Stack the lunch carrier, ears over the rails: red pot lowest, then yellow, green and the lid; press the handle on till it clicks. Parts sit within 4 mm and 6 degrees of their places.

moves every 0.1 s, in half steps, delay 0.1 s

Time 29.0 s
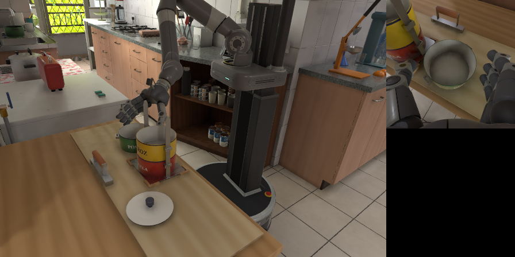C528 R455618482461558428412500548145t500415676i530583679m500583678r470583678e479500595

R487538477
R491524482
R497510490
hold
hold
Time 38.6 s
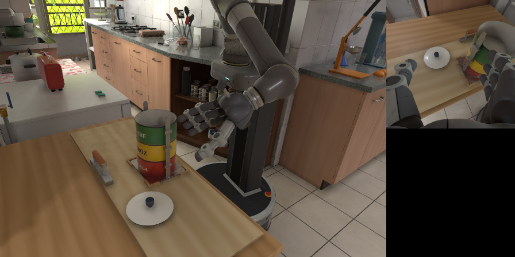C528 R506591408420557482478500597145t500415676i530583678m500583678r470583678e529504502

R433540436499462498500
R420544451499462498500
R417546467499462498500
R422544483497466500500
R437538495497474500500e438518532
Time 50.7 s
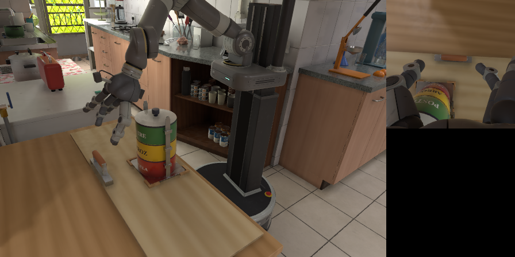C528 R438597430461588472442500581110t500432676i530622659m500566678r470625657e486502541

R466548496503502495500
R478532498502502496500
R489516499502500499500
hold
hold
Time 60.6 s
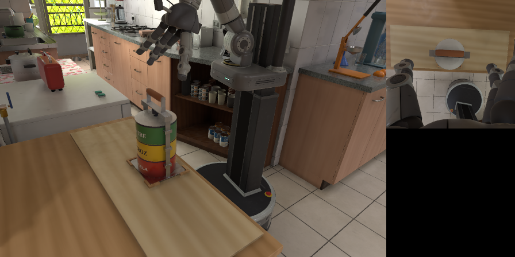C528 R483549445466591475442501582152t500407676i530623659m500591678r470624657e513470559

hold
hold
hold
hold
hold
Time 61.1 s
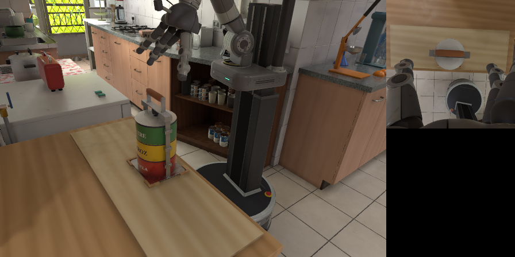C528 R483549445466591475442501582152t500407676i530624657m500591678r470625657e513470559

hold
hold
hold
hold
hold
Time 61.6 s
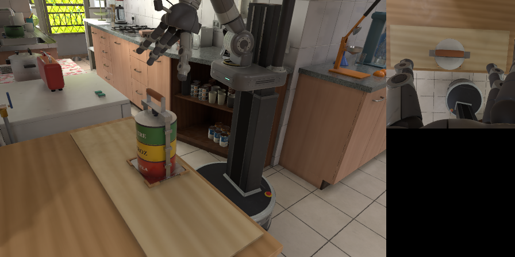C528 R483549445466591475442501582152t500407676i530624657m500591678r470625657e513470559

done
